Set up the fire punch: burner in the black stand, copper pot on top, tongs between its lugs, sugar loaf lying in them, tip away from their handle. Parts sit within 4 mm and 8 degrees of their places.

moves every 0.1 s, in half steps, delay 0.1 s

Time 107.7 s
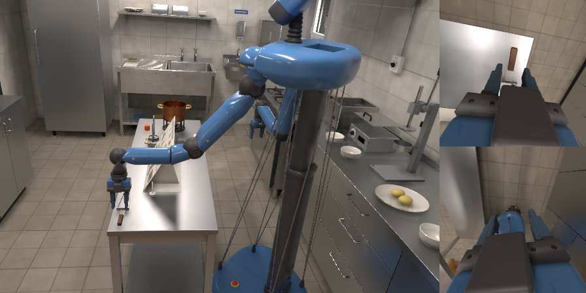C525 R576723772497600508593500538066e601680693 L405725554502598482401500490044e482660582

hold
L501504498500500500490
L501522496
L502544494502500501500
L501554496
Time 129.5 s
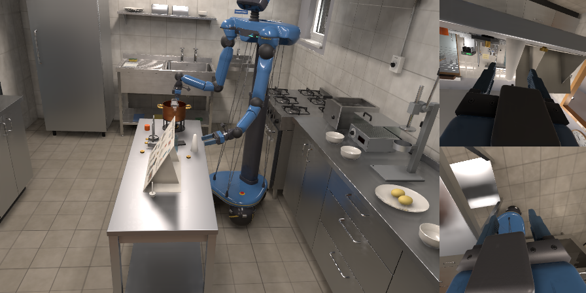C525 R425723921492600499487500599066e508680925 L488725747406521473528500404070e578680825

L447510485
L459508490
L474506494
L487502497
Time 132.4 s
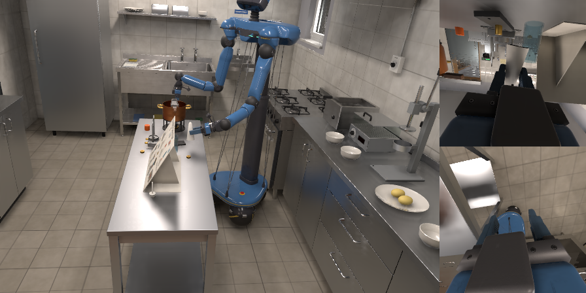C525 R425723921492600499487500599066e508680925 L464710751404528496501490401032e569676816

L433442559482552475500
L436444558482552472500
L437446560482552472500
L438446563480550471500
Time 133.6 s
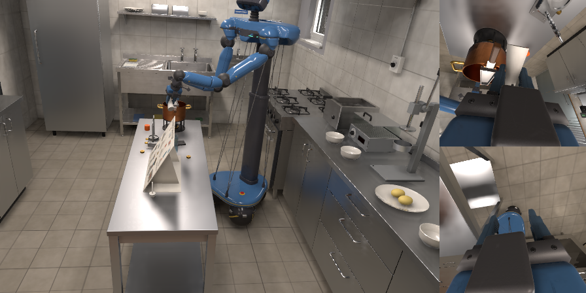C525 R424724920492600499487499599066e508680925 L427679792471589534410486459032e516637806

L503484596458520475500
L510490597455516479500
L513496597454514480500
L519508593456512481500
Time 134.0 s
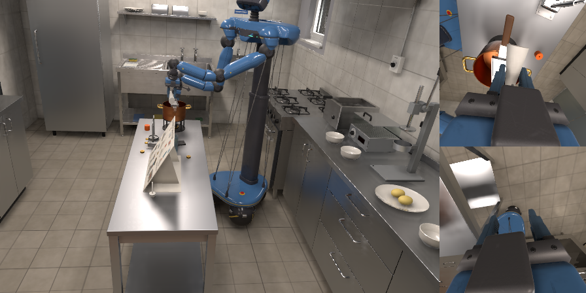C525 R424724921492600499487500599066e508680925 L427676815494600502403495478032e508634824

L518518585460510485500
L514532558472506490500
L508536530485502496500
L504524511496502499500
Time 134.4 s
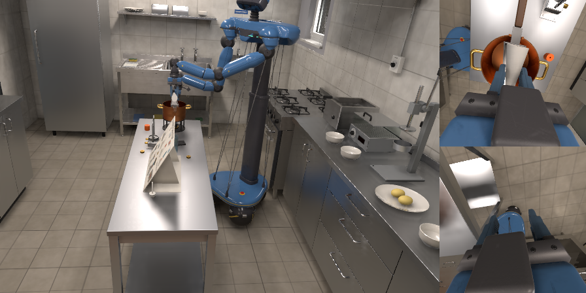C525 R424724921492600499487500599066e508680925 L431681831504597476401500485032e508636841

hold
L501498498500500500500
hold
L500500500
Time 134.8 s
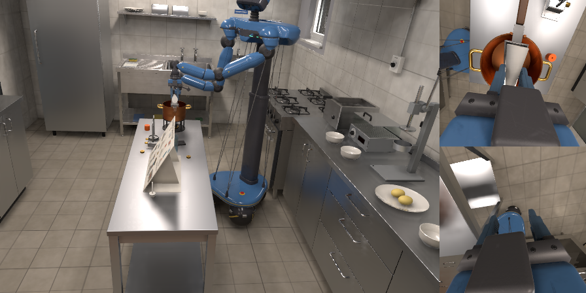C525 R424724920492600499487500599066e508680925 L431683831504597475401500486032e508636843

L499512502
L499524502497498500500
L500526500
L500520500500500500524
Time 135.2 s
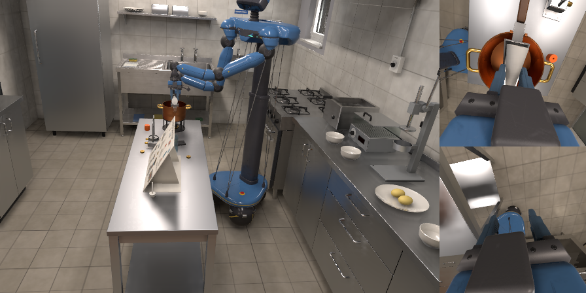C525 R424724921492600499487500599066e508680925 L431687832504596474401500485032e508636843

L501510498
hold
hold
hold
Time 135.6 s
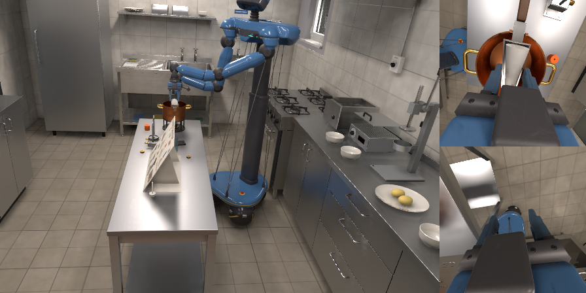C525 R425724921492600499487500599066e508680925 L431689831504597474401500485053e508636843

hold
hold
hold
L499474502
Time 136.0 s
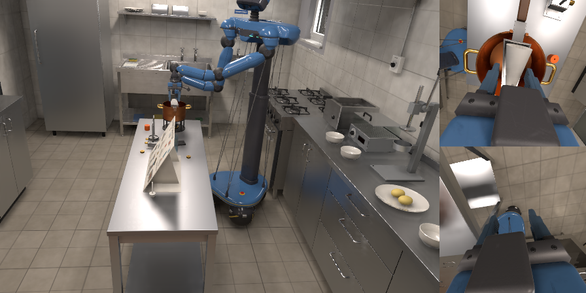C525 R425724921492600499487500599066e508680925 L431689832504597474401500485056e508636843

L497446503500500503500
L491420511499500507500
L483410520500502510500
L477402528500502516500
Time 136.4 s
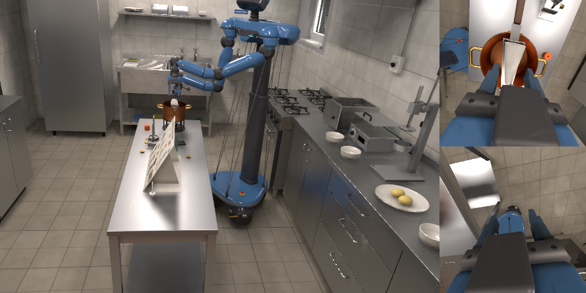C525 R424724921492600499487500599066e508680925 L430679832501597474401497485056e508635844

L474406531500502516500
L477424525498504514500
L483444517501502511500
L491472511501500506500
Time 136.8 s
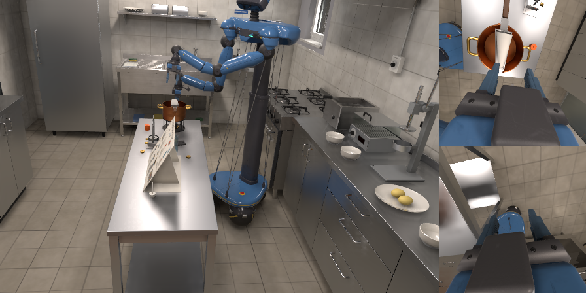C525 R425724921492600499487500599066e508680925 L424658839489596474402485488056e505630847

hold
L500500500
hold
hold
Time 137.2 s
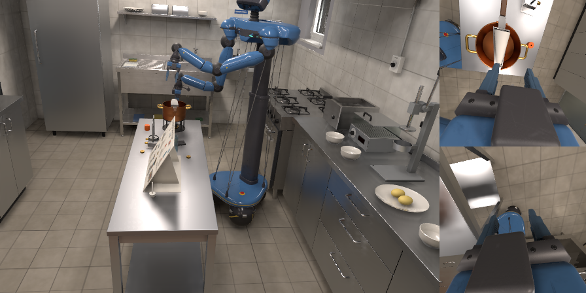C525 R425724921492600499487500599066e508680925 L423655840487596474402484487056e504629848

hold
hold
hold
hold
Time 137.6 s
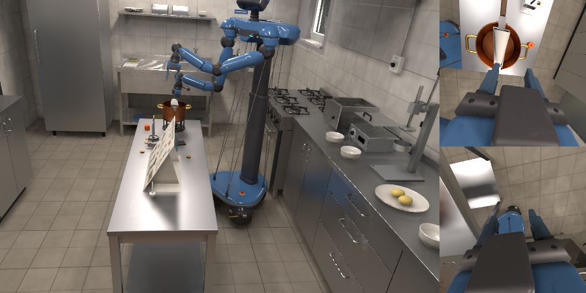C525 R425724921492600499487500599066e508680925 L423655840487596474402484487056e504629847

hold
hold
hold
hold
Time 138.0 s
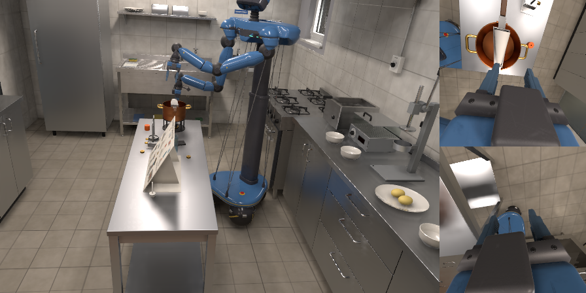C525 R425724921492600499487500599066e508680925 L423655840487596474402484487056e504629847

done
